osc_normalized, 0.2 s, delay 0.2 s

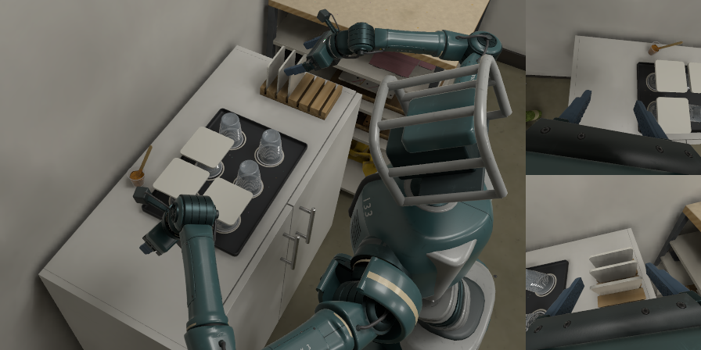R 489 -408 930, 76 0 -65, 1 -100 1, 110. L 469 261 991, 50 -9 -86, -17 -99 0, 76. Base. Camera 26 707 2002, 27 -54 -80, -88 -48 3

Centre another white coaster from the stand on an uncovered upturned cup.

[-0.002, 0.000, -0.156, 0.000, 0.000, 0.000, -0.99, 0.000, 0.000, 0.000, 0.000, 0.000, 0.000, -0.37, 0.000, 0.000, 0.000]
